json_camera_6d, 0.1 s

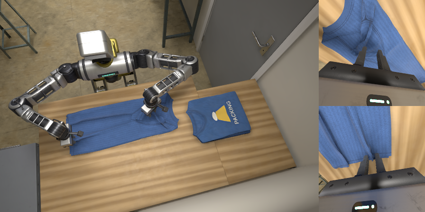R -481 188 1140, -3 38 93, 24 90 -36, 20. L -44 39 1182, -1 44 90, -67 66 -33, 31. Base. Camera 1223, 3 -38 -93
{"right": {"position": [-0.481, 0.188, 1.140], "rotation": [0.971, -0.208, 0.113, 0.236, 0.902, -0.361], "gripper": 0.020}, "left": {"position": [-0.044, 0.039, 1.182], "rotation": [0.742, 0.605, -0.288, -0.670, 0.664, -0.331], "gripper": 0.031}, "base": [0.000, 0.000, 0.000]}

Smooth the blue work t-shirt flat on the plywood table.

{"right": {"position": [-0.486, 0.202, 1.139], "rotation": [0.972, -0.209, 0.110, 0.234, 0.909, -0.344], "gripper": 0.006}, "left": {"position": [-0.052, 0.046, 1.192], "rotation": [0.651, 0.684, -0.328, -0.759, 0.595, -0.265], "gripper": 0.011}, "base": [0.000, 0.000, 0.000]}
